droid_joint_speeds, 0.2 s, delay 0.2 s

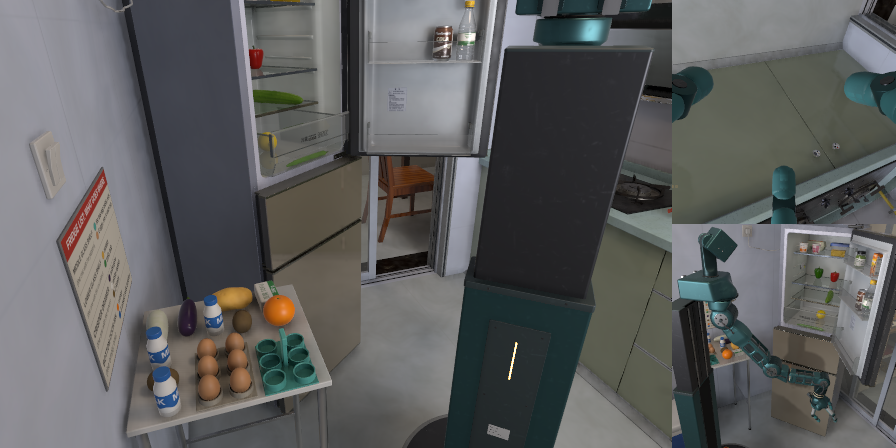R joints -7 35 50 -3 -94 -7, 613 67 891, 50 10 -86, 83 23 50, 93, tips 0 -59 153, 46 26 153, -46 26 153. Torso joints 811. Base. Camera -951 49 1529, 83 37 -42, 40 -91 -2

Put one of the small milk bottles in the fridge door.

[-0.22, -0.12, 0.21, -0.23, 0.15, -0.44, 0.58, 0.000, 0.024, 0.000, -0.034, -0.017, 0.000, 0.034, -0.017, 0.000, 0.000, 0.000, 0.000, 0.00]
